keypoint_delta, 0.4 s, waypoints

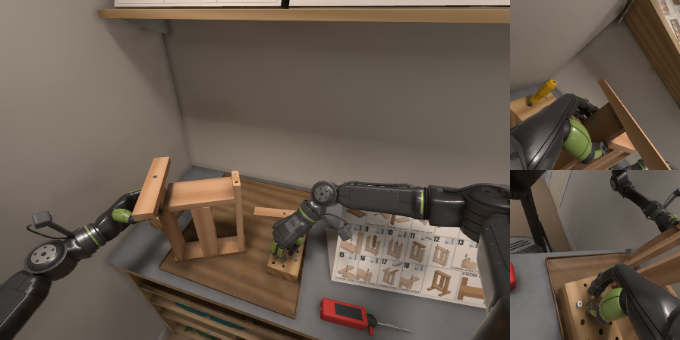R 95 571 329, 1 100 0, -92 1 -38, 12, tips 15 33 125, 24 60 125, 6 60 125, -10 40 66, -21 39 60. L -243 386 362, 98 0 21, 21 1 -98, 53, tips 15 -14 124, 21 -82 125, 4 -82 125, -12 -82 122, -27 -77 109. Base. Head -13 38. Camera 639, 0 61 79, 100 0 0

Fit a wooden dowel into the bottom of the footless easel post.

R500501500492499497509499504t500506500i500496500m500496500r500500500l500500499 L500500499496499517502501488t504449479i499530493m501519495r500508499l500500500 B500500500
